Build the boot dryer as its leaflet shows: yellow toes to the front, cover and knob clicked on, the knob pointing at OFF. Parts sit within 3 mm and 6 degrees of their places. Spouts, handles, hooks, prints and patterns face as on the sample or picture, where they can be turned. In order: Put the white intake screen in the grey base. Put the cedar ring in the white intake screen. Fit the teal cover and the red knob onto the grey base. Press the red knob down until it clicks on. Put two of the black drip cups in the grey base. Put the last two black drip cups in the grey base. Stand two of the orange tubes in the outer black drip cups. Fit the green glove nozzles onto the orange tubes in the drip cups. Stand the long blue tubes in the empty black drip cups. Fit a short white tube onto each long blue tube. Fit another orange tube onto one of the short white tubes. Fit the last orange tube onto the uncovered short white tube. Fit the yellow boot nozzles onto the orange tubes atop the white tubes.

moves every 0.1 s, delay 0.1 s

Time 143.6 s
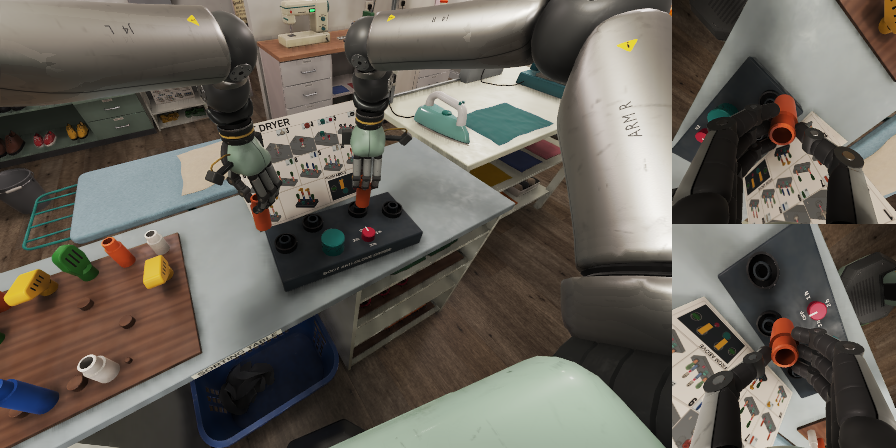C546 R517603389500600500500500400025t500479645i523517646m500521647r477515646e565514332 L457596361500600500409500542024t500520645i523486645m500478647r477485646e428510291

Rm500491497 Lt500498499m500506498
Rt500506498m500492497 Lt500498500i500498501
Rt500505499m500493498 Lt500498500r500498501
Rt500504499r500501500 Lt500496499i500499500m500507498r500499500
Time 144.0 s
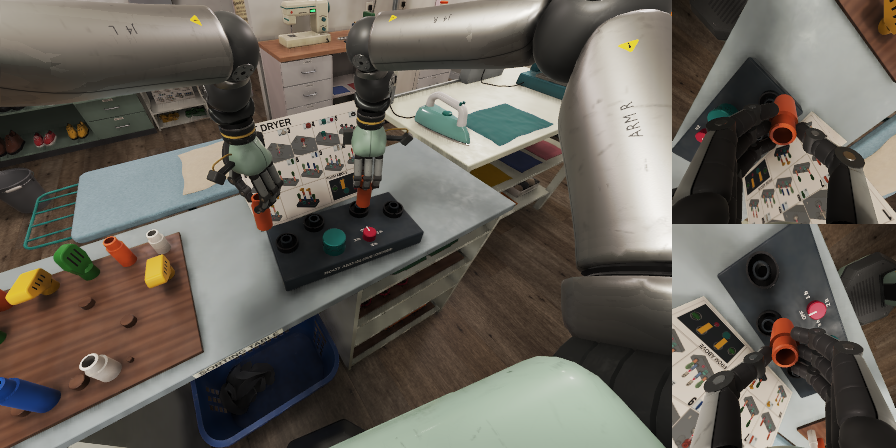C546 R517603389500600500500500400025t500479645i523517646m500522647r477515646e565514332 L457596362500600500409500542025t500522645i523484646m500479647r477484646e429510291

hold
Ri500501500 Lt500496499m500506499
R501499499t500504499 L501500499m500505499
R508499501 L506503500t500496499m500506498
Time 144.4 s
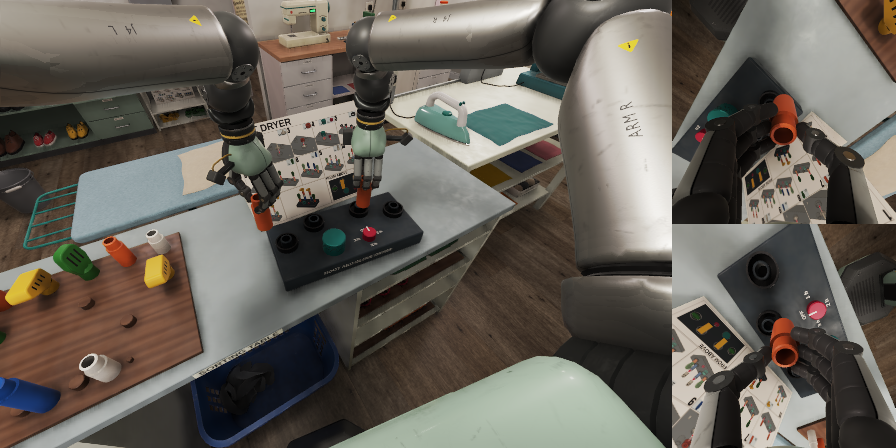C546 R517603389500600500500500400025t500479645i523517646m500522647r477516646e565514333 L457596362500600500409500542025t500522645i523484646m500479647r477484646e429511292

R516499505499500500500m500492498 L511508502t500495499i500501500m500507498
R526498509497500500500 L516512504500500499500t500496499
R534499512497500500500t500505499i500499500 L518513505
R539499514497500499500 L516512505501500499500
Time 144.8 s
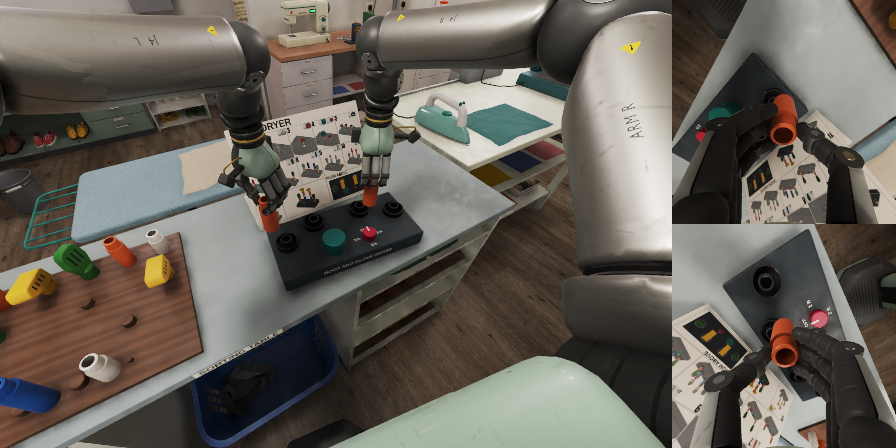C546 R526603393500600497500497400025t500479645i523517646m500522647r477516646e568515333 L463601364501600499409501542025t500522645i523485646m500479647r477484646e434515294

R537498513497500499500 L512508503501500499500i500499500m500505499
R527497510498500499500 L505503500t500497499
R516498505499500499500t500503499i500501500m500494498 L500500498
R507498501r500501500 Lt500498499
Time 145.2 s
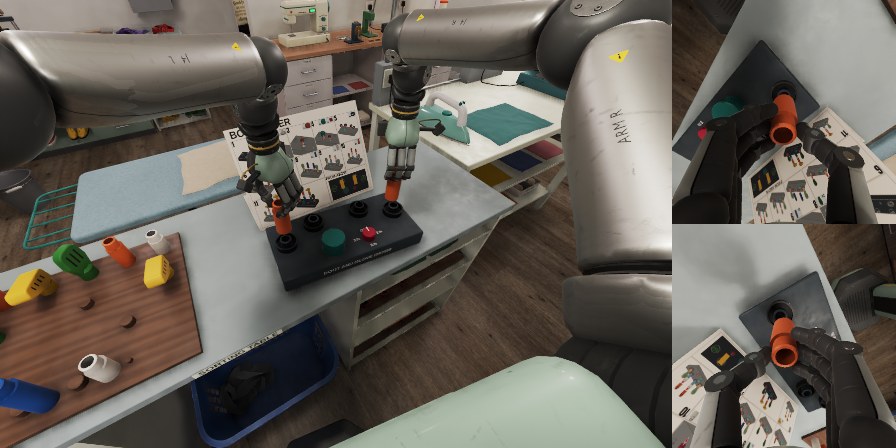C546 R539603398500600494500494400025t500479645i523517646m500522647r477516646e567516333 L467604365501600500409501542025t500522645i523484646m500479647r477484646e435517295

Rt500502499i500502500
Rm500495499r500501501 Lt500497499
Rt500504498m500494498 Lt500495499m500506498
Rt500507498i500498500m500492498r500498500 Lt500494498i500501500m500507498r500501500
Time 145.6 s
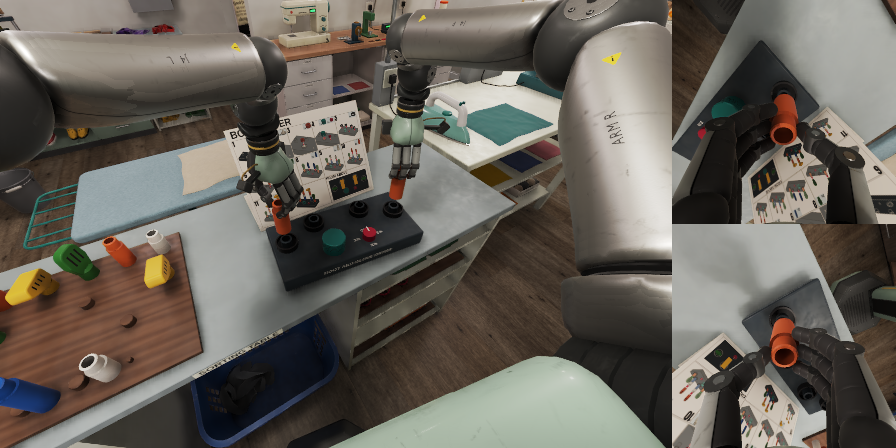C546 R541602399501600493500493400026t500478645i523518646m500521647r477517646e567516333 L467604365502600500409501542025t500522645i523484646m500479647r477484646e436517295

Rt500509497i500497499m500491498r500497499
Rt500510497i500497499 L500500498
Rt500508497m500490497 Lm500506498
Rt500506498m500491497 L500499498t500496499
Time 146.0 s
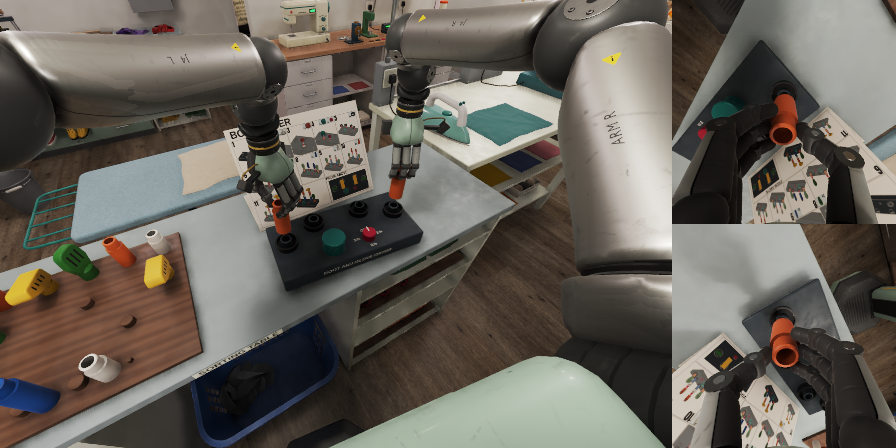C546 R541602399501600493500493400024t500480645i523516645m500522648r477514646e567516333 L467604365502600500409501542024t500521645i523485646m500479647r477484646e436517295

Rt500504499i500501501m500491498r500501500
Rt500503500m500492498
Rt500502500 Lt500497499r500499500
Ri500501500m500493498r500501500
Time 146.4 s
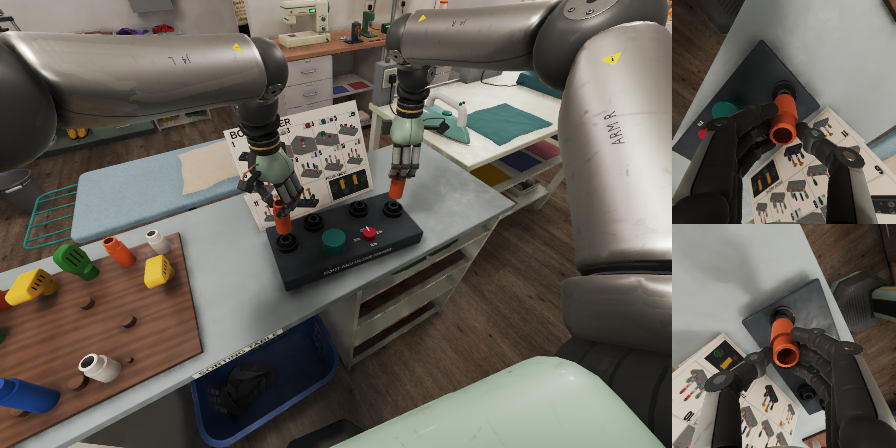C546 R541602399501600493500493400025t500479645i523517646m500522648r477515646e567516333 L467604365502600500409501542025t500521645i523485646m500479647r477484646e436517295

Rt500502499i500501500
Rm500494498r500502500 Lt500496499m500507498
Ri500501500 Lt500495499r500501500
Rr500501501 Lt500494499m500508498
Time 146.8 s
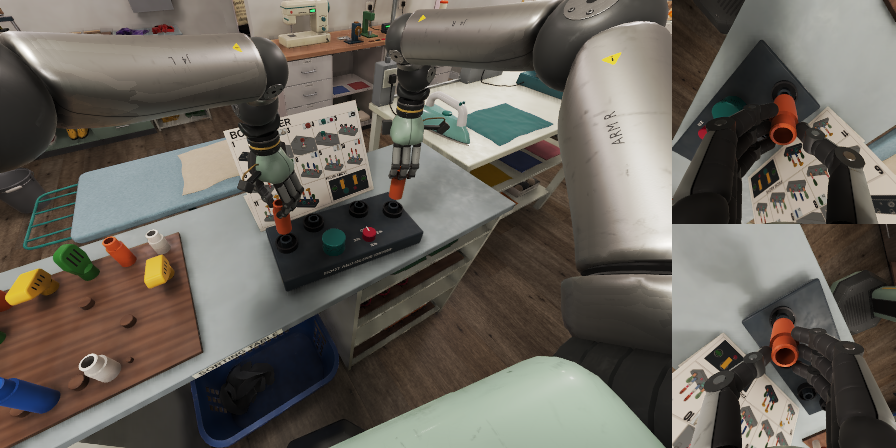C546 R541602399501600493500493400025t500478645i523517646m500521647r477516646e567516333 L467604365502600500409501542025t500521645i523485646m500479647r477484646e436517295

Rt500506498i500499500m500493498r500499500
Rt500509497i500498499m500492497r500497499 Lt500495498m500507498
Ri500497499r500497499 Lt500496499m500506498
Rm500491498 Lt500498499i500499500r500499500
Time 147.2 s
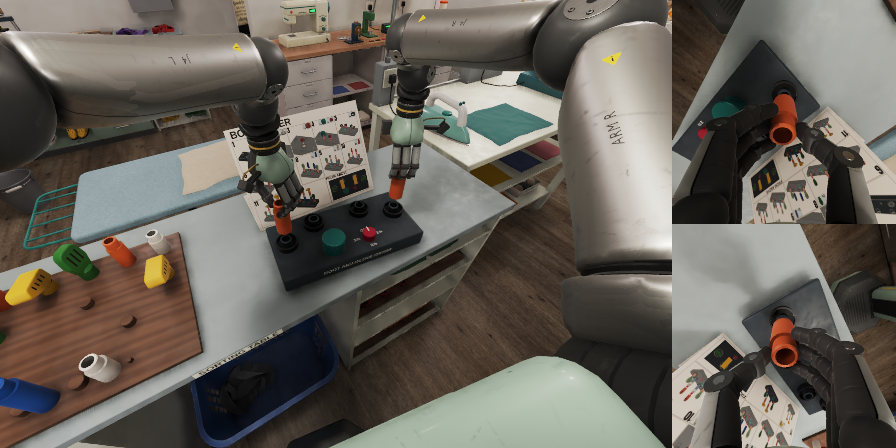C546 R541602399501600493500493400024t500480645i523516645m500522647r477515645e567516333 L467604365502600500409501542024t500521645i523485646m500479647r477485646e436517295

R500499497i500499500
Rm500490497
Rt500506498m500491497
Rt500505499r500501501 Lt500495498i500501500m500507498
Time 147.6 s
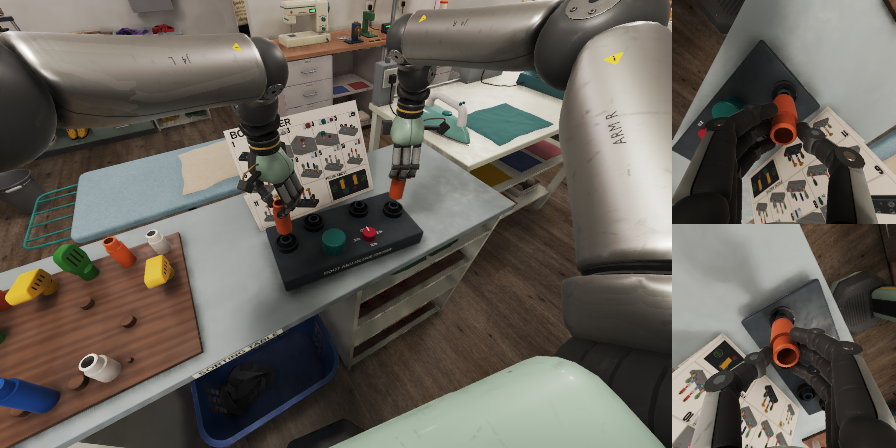C546 R541603399501600493500493400024t500480645i523515645m500522647r477514645e567516333 L467604365502600500409501542025t500522645i523484646m500479647r477484646e436517295

Rt500504499i500501501m500492498 Lt500493498r500501500
R500500498t500503499 L499501498i500502500m500508498r500502500
R500506497500501500500i500501500r500501500 L499507497501500500500t500493498
R500513497t500502499i500501500m500493498 L499513496
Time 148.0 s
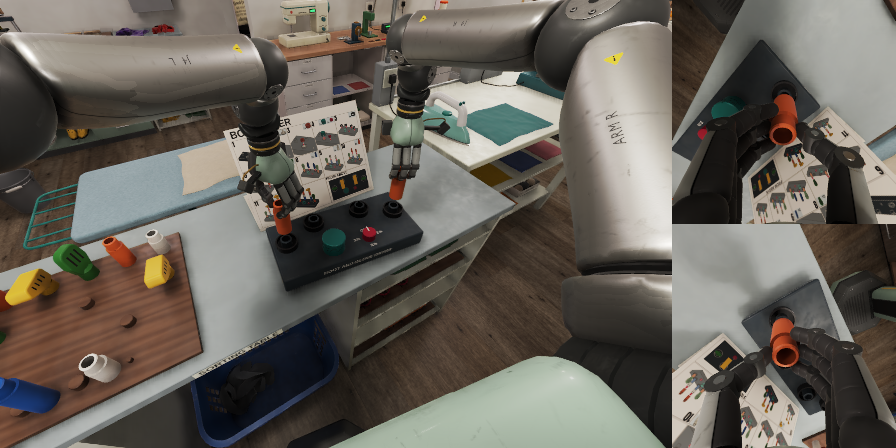C546 R541604399501600493500493400025t500479645i523516646m500522647r477515646e568517334 L467605365501600501409501542024t500521645i523485646m500479647r477485646e435517296

R500517497r500501500 L499517496501500500500t500495499m500507498
R500517497501500500500i500501500 L499517497t500497499i500499500m500506498r500499500
R499514497t500505499m500492498r500499500 L499515497t500498499i500498500r500498500
R499512497t500508498i500499500m500491498 L500512497
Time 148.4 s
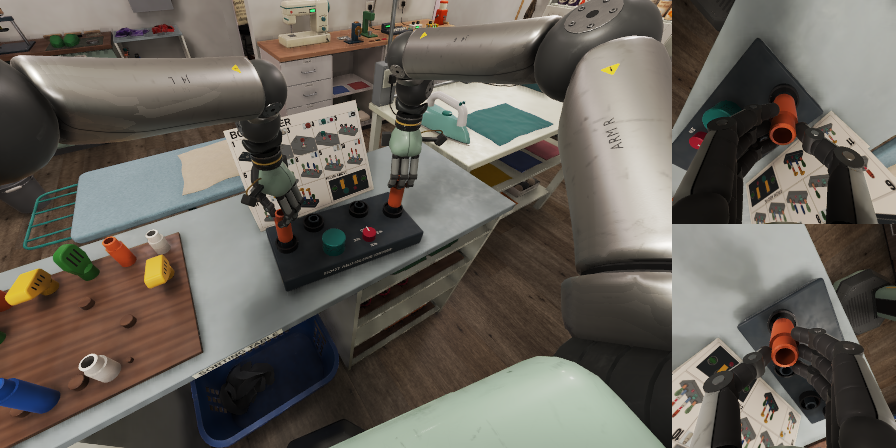C546 R541611398501600494499494400025t500478645i523517646m500521647r477516646e570520334 L467613364501600501409501542025t500521645i523485646m500479647r477485646e433521297

R500511498t500509497i500498499r500498499 L500511498t500498500m500505499
R500511498m500490497 L499512498t500496499m500506499
R500513498t500505499i500499500m500491498 L499514498t500492498i500502500m500508499r500502500
R500515499t500504499r500501500 L499515499t500490497i500503499m500508498r500503499
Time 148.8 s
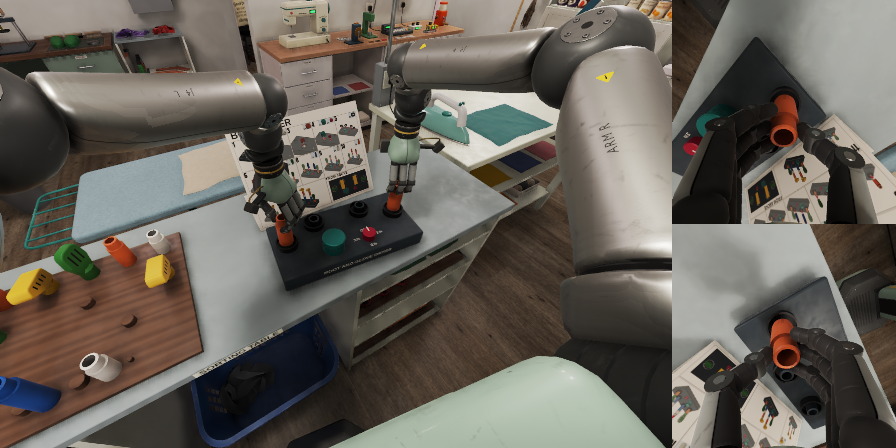C546 R541615399500600495499495400024t500481644i523516645m500522647r477514645e571523336 L467617365502600502409501542024t500522645i523484646m500479647r477484646e432524299

R500514499t500505499r500500501 L499514499
R500511499 L499511499t500492498
Rt500505499e499509503 Lt500494498i500500501m500507499r500499500
Rt500504499m500491498 L500507498t500495499
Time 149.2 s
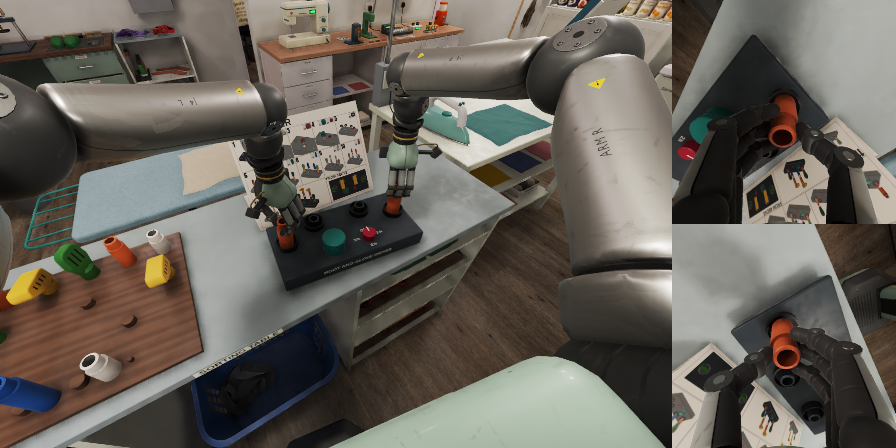C546 R541618399500600495499495400024t500480644i523516646m500522647r477514646e571525337 L467619365502600502409501542024t500520645i523486645m500479646r477486645e432525299

R501506499t500503500i500501500m500492498r500501500
Rt500502500
Ri500502500r500502500
Rm500493499 Li500499500
R501505499 Lt500495499m500506500
Rt500505499i500499500m500492499r500499500
Rt500506498m500491498r500498499
Rt500507498i500498499
Rt500504499i500499500m500493499 Lt500496499m500504500
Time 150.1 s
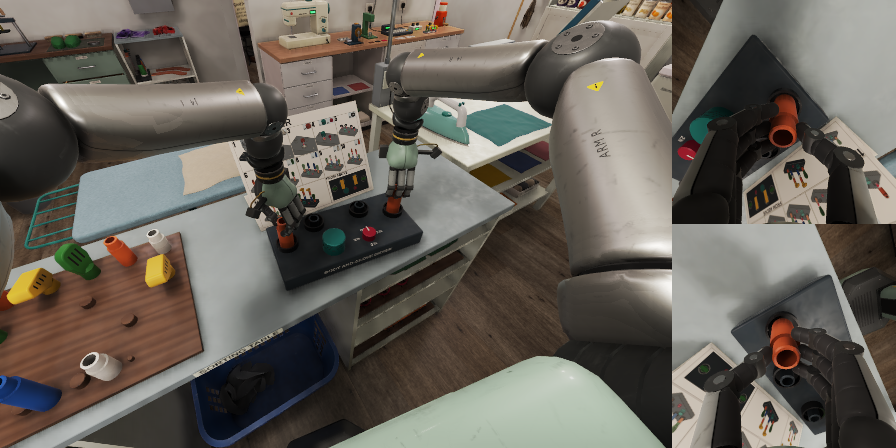C546 R541618399500600494499494400024t500480644i523516645m500522647r477514645e571526337 L467619365502600502409501542024t500521645i523485646m500479646r477485645e432525299

R501502498t500501500i500501500m500498500r500501501 L500503498t500499500m500501500
R501500498t500499500m500500501 L500501498t500501500m500499500
R501499498t500499500i500502500m500501500r500502501 L500500498i500499500r500499500
Rt500498500i500502500r500502500 L500500498t500501500i500498500m500499500r500498500
Rt500498500i500502500m500501499r500502500 Lt500501500m500499500r500498500
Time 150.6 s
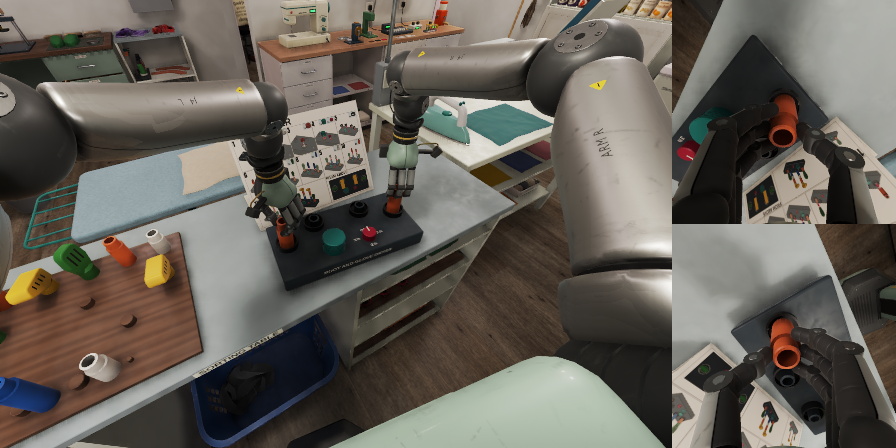C546 R541618398501600494499494400027t500479644i523517646m500524647r477516646e571525336 L467619365502600501409501542027t500522645i523485646m500478646r477485645e432525298

R500499498t500496500i500504500m500503499r500504499 L500499498t500504500i500496500m500496500r500496500
R500495498t500492500i500508500m500507499r500510500 L500496498t500508499i500490500m500492500r500491500
R499491498t500487500i500511501m500509500r500513500 L499492498501501500500t500513500i500487501m500489501r500487501
R499484498500497500500t500491500m500506500 L499487498501503500500t500509500i500489500m500493500
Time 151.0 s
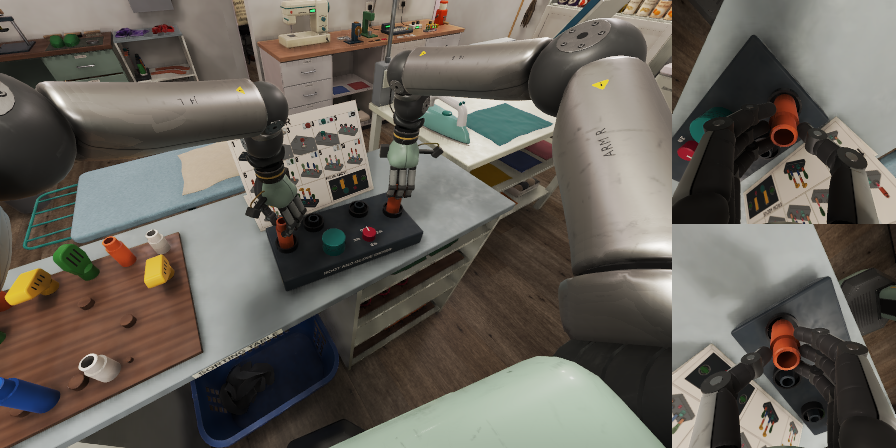C546 R541617398501600494499494400036t500474645i523523646m500528646r477522646e571524335 L467618364501600501409501542036t500527645i523478646m500472646r477479645e432524298

R499480498500494500500t500495500m500502500 L499485498500505500500t500504500m500497500r500493501
R498477498501491500500i500503500m500499500 L499486498500509500500i500497500m500501500
R497479499501488500500 L499489498500513500500
R492483499501484500500 L500492498499516500500
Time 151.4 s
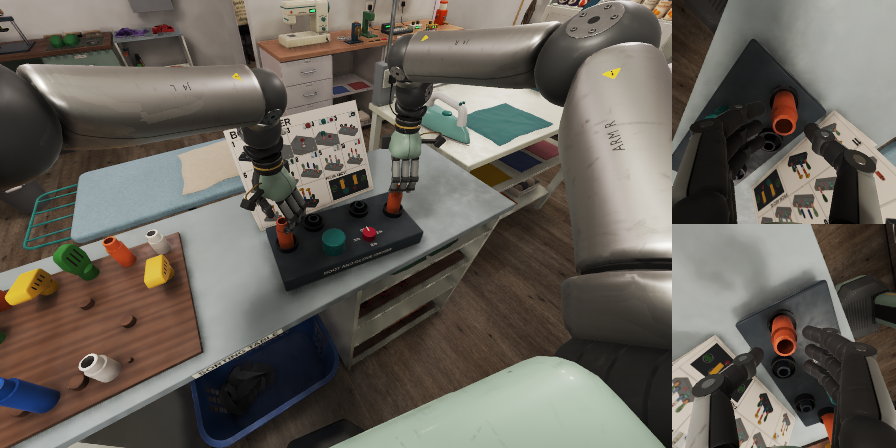C546 R541609398501600495510495401046t500467645i523530647m500532646r477530646e570519334 L467613364501600502414500552047t500533645i523470646m500468646r477470647e433520297

R487490499500482500500 L500494499500517500500
R483496500500482500500 L499495499500518501500e509493498
R479500500501482500500 L498496498500519501500e509493498
R478502499501482501500 L499495498500518500500
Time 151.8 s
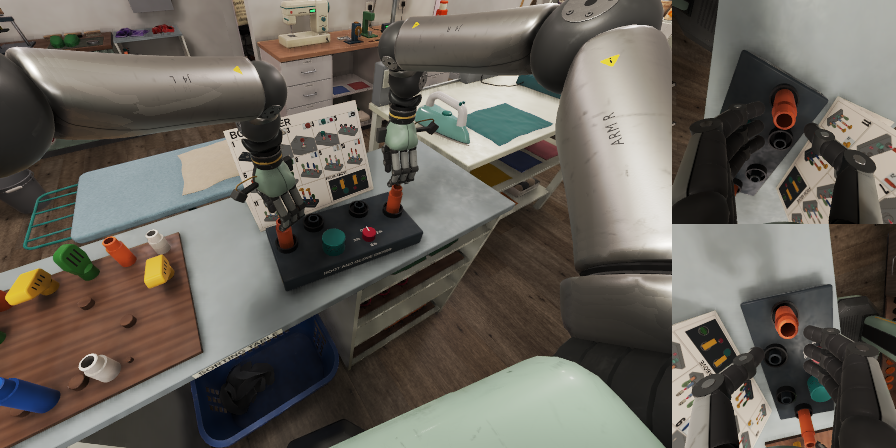C546 R535605399502600496535495407046t500467645i523531646m500531646r477530646e565517334 L467611364501600501431500572046t500533645i523470647m500469646r477470647e435517295

R477503499501482501500 L500495498500518500500
R477503500501482501500 L500495498500518500500
R477503500501481501500e481508505 L500495498500518501500
R477503500501482501500 L499495498500518501500e505501501
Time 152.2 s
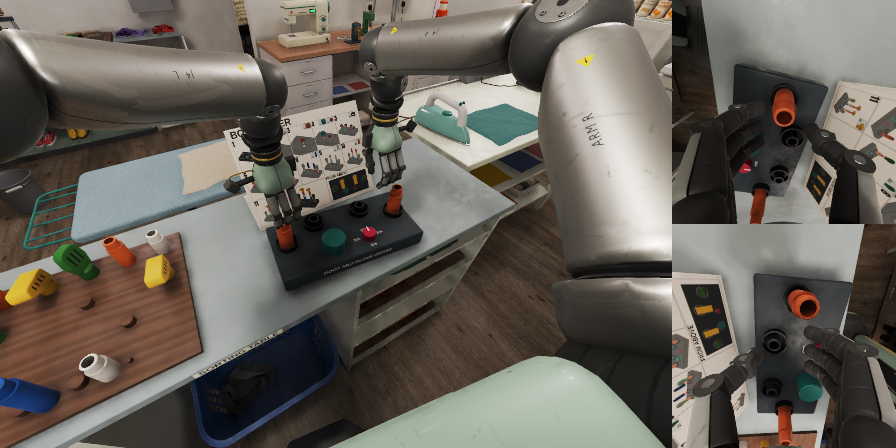C546 R525607399502600498560497420046t500467645i523531646m500531646r477530646e558518335 L467609364501600500453500588046t500533645i523470647m500469646r477470647e437514294

R477504500501482500500 L499495498500518500500
R476503500501482500500e478508503 L499496498500516500500
R476503499500482501500e481511503 L499496498500514500500
R477503499500482501500e480510503 L500496498500510500500e503504502
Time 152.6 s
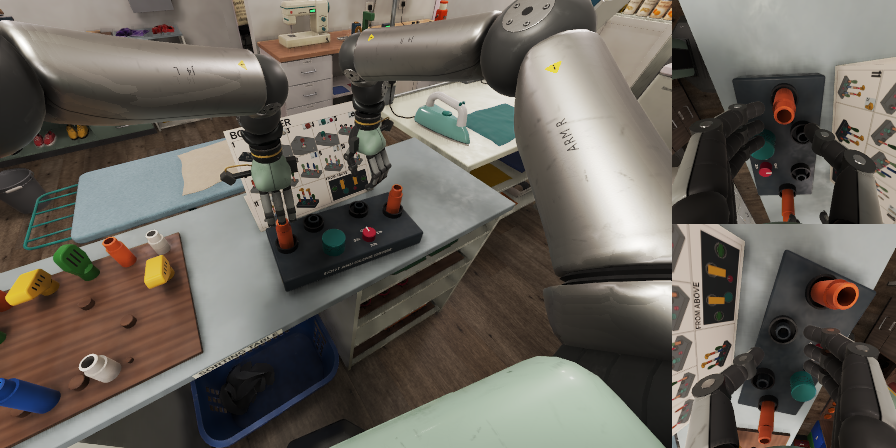C546 R515609400502600499579498439046t500467645i523531646m500531646r477530646e551520336 L467607364500600500477500597046t500533645i523470647m500469646r477470647e438512294

R478503500501482501500e479510503 L500497498500506500500e501506503
R479503500500483501500e480511502 L499500498500503500500
R482503499500486501500e481508501
R487501499501490501500e486506501
